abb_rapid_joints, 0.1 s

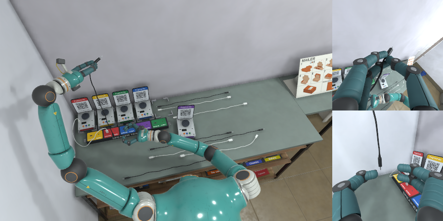R joints 72 8 -43 89 -135 25 -90, 512 281 250, 34 94 -1, 94 -34 1, 38, tips 0 -28 129, 12 27 131, -12 27 130. L joints 151 81 -73 51 -51 76 -83, 535 318 750, 72 -66 -21, -52 -72 45, 0, tips 0 4 145, 12 -8 147, -12 -1 146. Torso joints 438. Base. Camera -212 183 1388, 58 -12 -80, -22 -97 -1
T_ROB_R: MoveAbsJ [71.5,8.4,-43.0,88.5,-134.7,24.8,-89.9], vmax, fine, tool0;
T_ROB_R: g_MoveTo 38.0;
T_ROB_R: Set_thumb [0.0,-28.3,129.3];
T_ROB_R: Set_index [11.5,26.9,130.7];
T_ROB_R: Set_middle [-11.5,26.8,130.4];
T_ROB_L: MoveAbsJ [151.2,81.5,-73.3,50.8,-51.0,75.5,-83.4], vmax, fine, tool0;
T_ROB_L: g_MoveTo 0.0;
T_ROB_L: Set_thumb [0.0,4.2,144.7];
T_ROB_L: Set_index [11.5,-8.2,146.9];
T_ROB_L: Set_middle [-11.5,-0.6,146.2];
Set_torso [438.2];
Set_base [0.0,0.0,0.0];

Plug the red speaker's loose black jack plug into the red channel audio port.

T_ROB_R: MoveAbsJ [71.4,5.7,-42.9,86.3,-135.9,23.4,-89.7], vmax, fine, tool0;
T_ROB_R: g_MoveTo 28.0;
T_ROB_R: Set_thumb [0.0,-22.3,129.3];
T_ROB_R: Set_index [11.5,21.9,130.6];
T_ROB_R: Set_middle [-11.5,21.8,130.4];
T_ROB_L: MoveAbsJ [151.2,81.5,-73.3,50.8,-51.0,75.6,-83.5], vmax, fine, tool0;
T_ROB_L: Set_thumb [0.0,-4.4,140.5];
T_ROB_L: Set_index [11.5,0.8,142.9];
T_ROB_L: Set_middle [-11.5,6.3,142.8];
